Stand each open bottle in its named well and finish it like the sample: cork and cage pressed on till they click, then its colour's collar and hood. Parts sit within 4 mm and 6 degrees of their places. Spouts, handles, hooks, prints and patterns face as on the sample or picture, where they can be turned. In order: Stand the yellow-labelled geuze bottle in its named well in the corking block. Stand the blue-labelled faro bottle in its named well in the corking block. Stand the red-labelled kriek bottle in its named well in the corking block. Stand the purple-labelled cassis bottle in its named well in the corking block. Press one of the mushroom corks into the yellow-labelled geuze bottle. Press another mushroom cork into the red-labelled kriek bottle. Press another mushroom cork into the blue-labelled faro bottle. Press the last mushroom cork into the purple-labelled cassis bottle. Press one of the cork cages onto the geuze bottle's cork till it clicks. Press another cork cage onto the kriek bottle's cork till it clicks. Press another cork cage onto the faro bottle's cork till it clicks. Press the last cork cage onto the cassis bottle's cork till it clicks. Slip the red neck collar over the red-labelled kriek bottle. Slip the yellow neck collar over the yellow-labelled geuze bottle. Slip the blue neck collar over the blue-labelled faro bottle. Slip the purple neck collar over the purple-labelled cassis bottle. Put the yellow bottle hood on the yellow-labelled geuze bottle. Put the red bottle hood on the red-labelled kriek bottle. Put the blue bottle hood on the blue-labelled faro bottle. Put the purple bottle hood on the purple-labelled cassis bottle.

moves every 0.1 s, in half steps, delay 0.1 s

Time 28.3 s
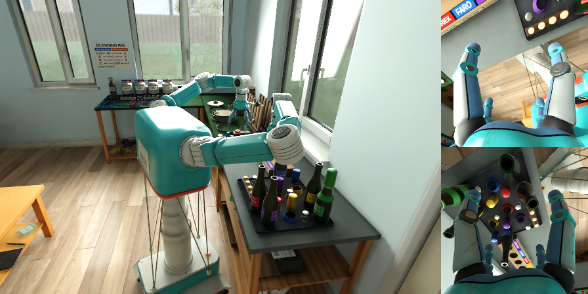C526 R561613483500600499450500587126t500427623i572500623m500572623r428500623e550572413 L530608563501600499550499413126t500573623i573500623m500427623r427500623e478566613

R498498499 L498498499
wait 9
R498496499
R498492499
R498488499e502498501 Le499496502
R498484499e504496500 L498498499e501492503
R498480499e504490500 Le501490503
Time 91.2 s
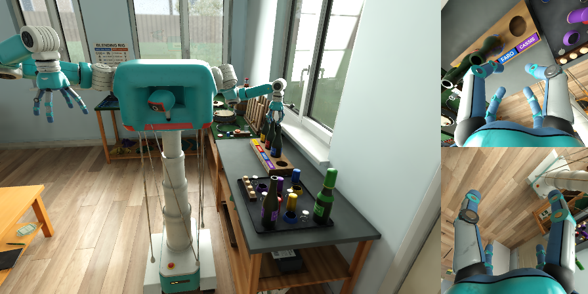C526 R373558440499600500599501514126t500427623i572500623m500572623r428500623e313526473 L583617583501600500536500407051t500532623i532500623m500468623r468500623e523586617

L481500392497488501500e552486493
L481500392500486500500e565486487
L481500392500486500500e575486478
L481500392500486500500e584482470
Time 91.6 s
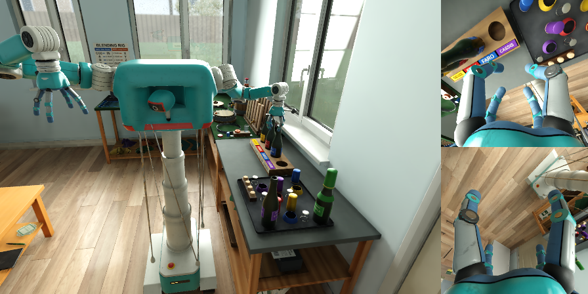C526 R373558440499600501599500514126t500427623i572500623m500572623r428500623e313526473 L579618559501600500544500410051t500532623i532500623m500468623r468500623e537583614

L481500392500486500500e591482458
L482500391497488501500e597474447
L484500392497488501500e598466436
L483500393500486500500e598460425
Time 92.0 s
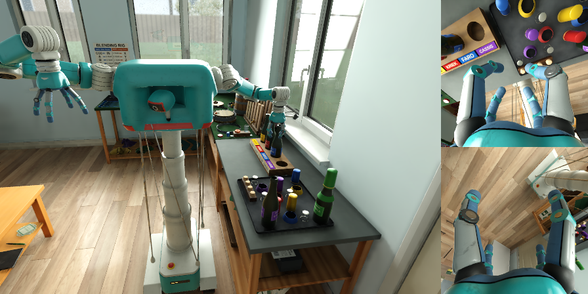C526 R373558440499600501599500514126t500427623i572500623m500572623r428500623e313526473 L574618535501600500552500415051t500532623i532500623m500468623r468500623e559577603

L483502393500486500500e590466411
L484502392500486500500e576488398
L484502392499486502500e561504390
L482502391497488501500
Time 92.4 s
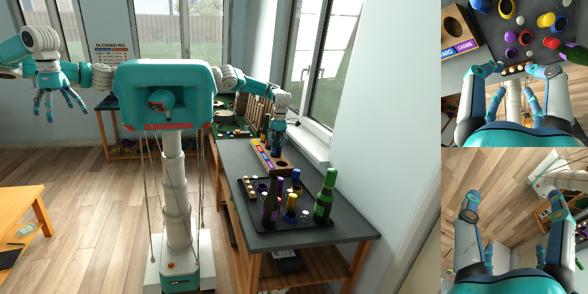C526 R373558440499600500599501514126t500427623i572500623m500572623r428500623e313526473 L570619512500600501561500421051t500532623i532500623m500468623r468500623e576573580

L479504391498488499500
L476504392498488499500e534490384
L476502392500488500500e523496384
L475502394499488502500
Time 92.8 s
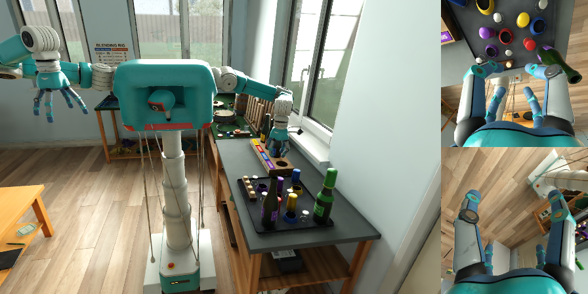C526 R373558440499600500599501514126t500427623i572500623m500572623r428500623e313526473 L566620488501600501568500427051t500532623i532500623m500468623r468500623e583573554

L473504395499488502500e494526389
L474506405498488499500e490514400
L478506418498488499500
L483508444497490501500
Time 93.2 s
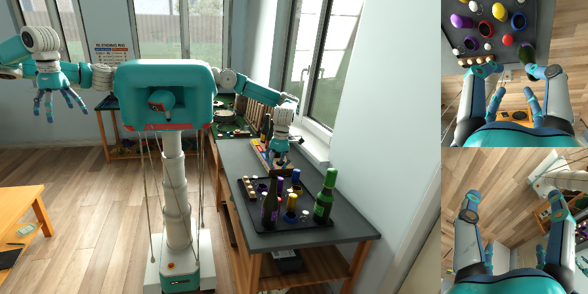C526 R373558440499600501599501514126t500427623i572500623m500572623r428500623e313526473 L561622466500600501575500434051t500532623i532500623m500468623r468500623e581577532

L489510471499494502500
L496506491
L498500499498498499500
hold
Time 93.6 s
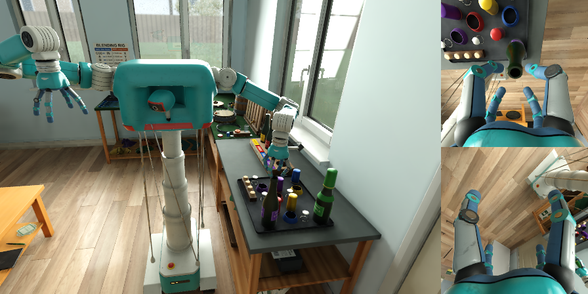C526 R373558440499600501599501514126t500427623i572500623m500572623r428500623e313526473 L559624460499600501578501437051t500532623i532500623m500468623r468500623e579579528

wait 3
L501498503
hold
L502498501
L502498501
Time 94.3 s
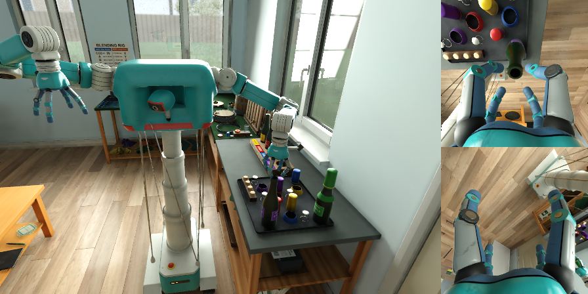C526 R373558440499600501599501514126t500427623i572500623m500572623r428500623e313526473 L559624460500600500578500437051t500532623i532500623m500468623r468500623e580579529

hold
hold
L497514501i499500500m500501500r502500500
L496530500t500493498i489500497m500511497r511500497
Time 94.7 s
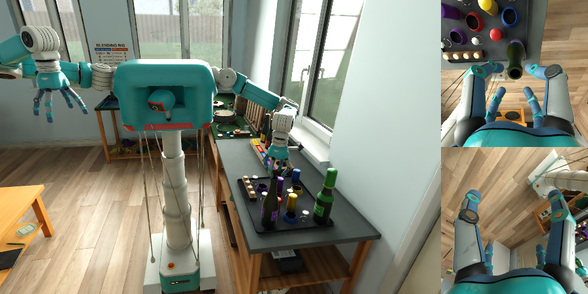C526 R373558440499600501599501514126t500427623i572500623m500572623r428500623e313526473 L559625460500600500578500437051t500532623i532500623m500468623r468500623e579580529

L497542501t500497500i497500500m500503500r503500500
L499546502t500494499i491500498m500509498r509500498
L501542503t500486495i480500492m500519492r520500492
L499530502t500499500i497500500m500502500r503500500
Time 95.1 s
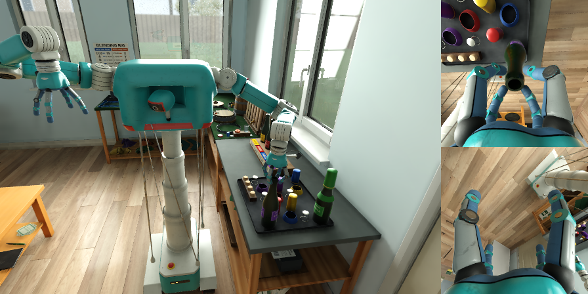C526 R373558440499600501599501514126t500427623i572500623m500572623r428500623e313526473 L558635460500600500578500437031t500523621i521500620m500479620r479500621e578584530

L499514502t500504502i507500503m500493503r493500503
L499510502t500502502i501500502m500498503r499500502
Lt500489496i484500493m500515494r516500493
Lt500478490i470500483m500530483r530500483
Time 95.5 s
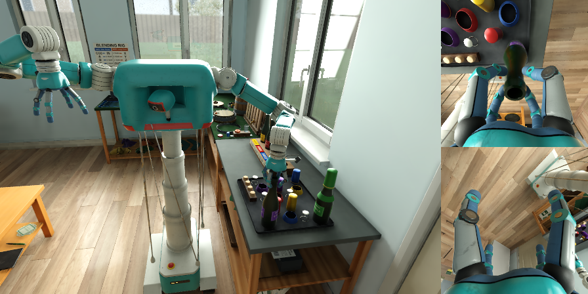C526 R373558440499600501599501514126t500427623i572500623m500572623r428500623e313526473 L558637459500600500578500437029t500522622i520500621m500480621r480500621e577585530

Lt500501502i504500502m500496502r496500502
Lt500497499i492500497m500506498r508500497
Lt500487494i479500489m500520490r521500489
Lt500479487i468500478m500531479r531500479
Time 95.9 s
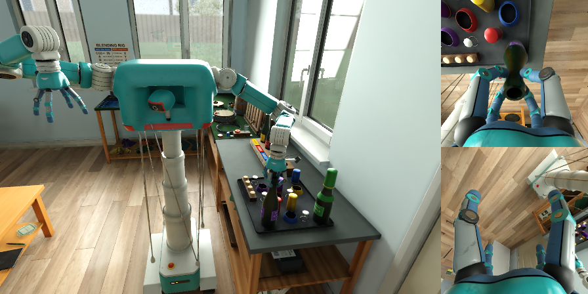C526 R373558440499600501599501514126t500427623i572500623m500572623r428500623e313526473 L558637459500600500578500437024t500520621i519500621m500482621r482500621e577585530

Lt500480488i469500479m500529480
Li470500480
Lm500528481r529500480
Lt500481489
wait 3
L499494502
hold
hold
L500476500
L500456500
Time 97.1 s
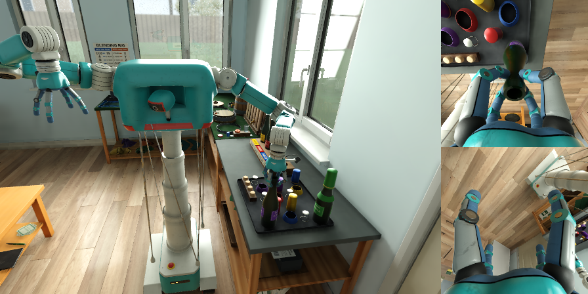C526 R373558440499600501599501514126t500427623i572500623m500572623r428500623e313526473 L558637459500600500578500437023t500519621i519500621m500483621r482500621e577584530

L500434500500498500500
L499418502500494500500
L503414511500492500500e522450501
L508422523500488500500e524446514
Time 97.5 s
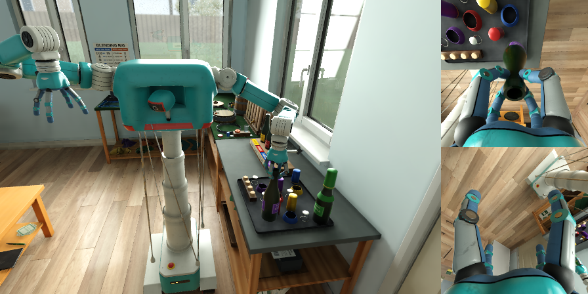C526 R373558440499600501599501514126t500427623i572500623m500572623r428500623e313526473 L558623460500600500580500440023t500519621i519500621m500483621r482500621e581577529

L518438549500486500500e525448542
L527456573500486500500
L531472591500488500500
L531482598500488500500
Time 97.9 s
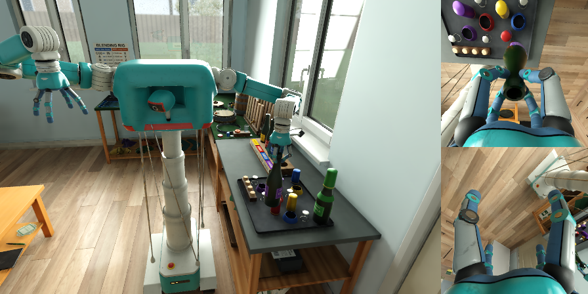C526 R373558440499600501599501514126t500427623i572500623m500572623r428500623e313526473 L563612472500600500585500448023t500519621i519500621m500483621r482500621e586565544

L528488596500488500500e502452605
L524492592502488501500
L520494594502488501500
L518496602500488500500
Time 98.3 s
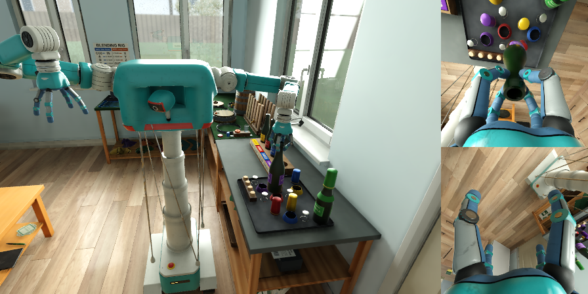C526 R373558440499600501599500514126t500427623i572500623m500572623r428500623e313526473 L569611492499600500590501455023t500519621i519500621m500483621r482500621e585558566

L520496610501488498500
L525496613501486498500
L530494609501486498500
L535494605501486498500
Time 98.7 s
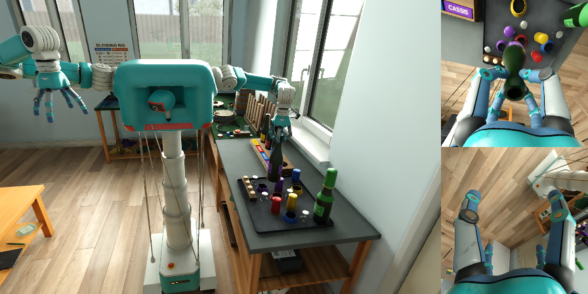C526 R373558440499600501599501514126t500427623i572500623m500572623r428500623e313526473 L574611516500600500593500464023t500519621i519500621m500483621r482500621e573564591

L540494603500488500500e427526583
L545494602502488501500
L546496600502486501500
L547496598501486498500
